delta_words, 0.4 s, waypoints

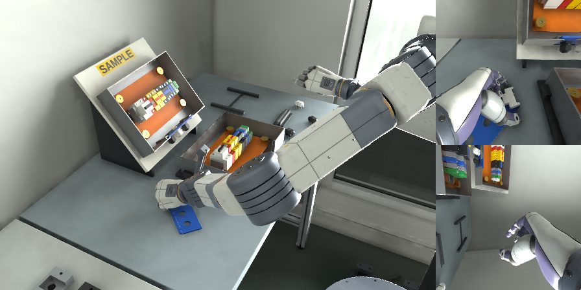R 272 645 1234, -33 37 87, -89 -43 -16, 17, tips 15 24 124, 15 69 126, 7 43 74, -10 41 66, -22 39 59. L -117 821 895, 10 81 58, 99 0 -17, 49, tips 15 -3 124, 15 -90 125, 6 -43 74, -10 -40 66, -21 -39 60. Base. Camera 837, 0 59 81, 100 0 0

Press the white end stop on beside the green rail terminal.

R right 0 close 1t500500500i500500500m500500500l500500500 L right 0 close 36t500483500i500516500m500500500r500500499l500500500 B500500500
